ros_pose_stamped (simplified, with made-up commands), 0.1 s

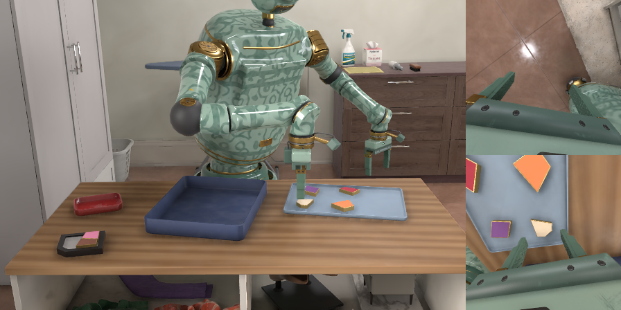R 509 -208 686, -1 0 -100, 65 -76 0, 66. L 286 491 512, 2 0 -100, 0 -100 0, 110. Camera 1399 -1224 1216, -72 63 -30, 67 75 -3
right_pose: {position: {x: 0.5087, y: -0.2080, z: 0.6856}, orientation: {x: 0.939, y: 0.345, z: -0.004, w: 0.000}}
right_gripper: {position: 0.0663}
left_pose: {position: {x: 0.2859, y: 0.4910, z: 0.5123}, orientation: {x: -1.000, y: -0.001, z: -0.008, w: 0.002}}
left_gripper: {position: 0.1100}

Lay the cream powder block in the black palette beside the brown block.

right_pose: {position: {x: 0.5085, y: -0.2075, z: 0.6798}, orientation: {x: 0.946, y: 0.323, z: -0.001, w: -0.002}}
left_pose: {position: {x: 0.2858, y: 0.4911, z: 0.5122}, orientation: {x: -1.000, y: -0.001, z: -0.008, w: 0.001}}
